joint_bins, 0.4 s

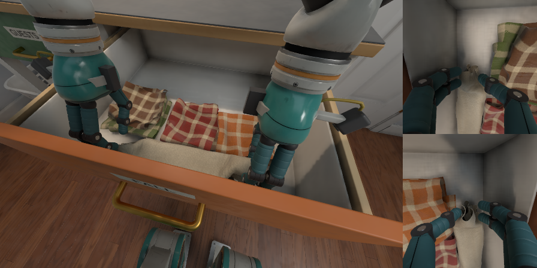R joints 87 40 -91 116 -100 72 95, 270 -51 59, -31 1 -95, -95 1 31, 27, tips 0 -23 146, 12 22 147, -12 21 147. L joints 86 69 -99 127 -102 64 78, 269 217 58, -30 0 -95, 95 0 -30, 27, tips 0 23 146, 12 -22 147, -12 -22 147. Torso joints 408. Base. Head 14 58. Camera 166 17 299, 51 13 -85, 24 -97 0

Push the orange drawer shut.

140 139 138 142 139 137 131 55 128 128 128 128 128 128 128 128 128 140 144 137 141 140 137 124 56 128 128 128 128 128 128 128 128 128 128 128 128 128 128 128
